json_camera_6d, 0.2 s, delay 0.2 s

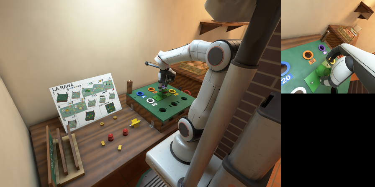R 170 -53 1083, -4 85 52, 48 -44 76, 79, tips 21 16 177, 34 118 178, 9 115 178, -14 57 87, -31 57 78. Base. Camera 705, 5 -85 -52
{"arm": {"position": [0.170, -0.053, 1.083], "rotation": [-0.876, -0.278, 0.393, 0.480, -0.441, 0.758], "gripper": 0.079, "thumb": [0.021, 0.016, 0.177], "index": [0.034, 0.118, 0.178], "middle": [0.009, 0.115, 0.178], "ring": [-0.014, 0.057, 0.087], "little": [-0.031, 0.057, 0.078]}, "base": [0.000, 0.000, 0.000]}

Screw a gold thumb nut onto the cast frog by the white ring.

{"arm": {"position": [0.132, -0.069, 1.049], "rotation": [-0.819, -0.320, 0.476, 0.573, -0.405, 0.713], "gripper": 0.079, "thumb": [0.021, 0.016, 0.177], "index": [0.034, 0.116, 0.178], "middle": [0.009, 0.116, 0.179], "ring": [-0.014, 0.057, 0.091], "little": [-0.030, 0.056, 0.083]}, "base": [0.000, 0.000, 0.000]}
